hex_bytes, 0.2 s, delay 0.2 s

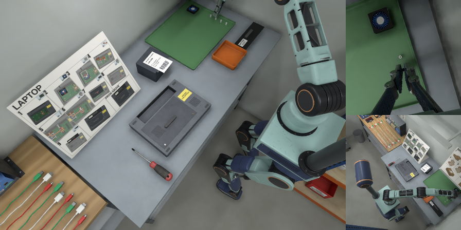R 241 835 1043, -15 98 13, 65 0 76, 7. Base. Camera 884, 0 89 45, 100 0 0

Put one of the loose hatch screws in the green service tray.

7F57FE837800800800FFF800800800
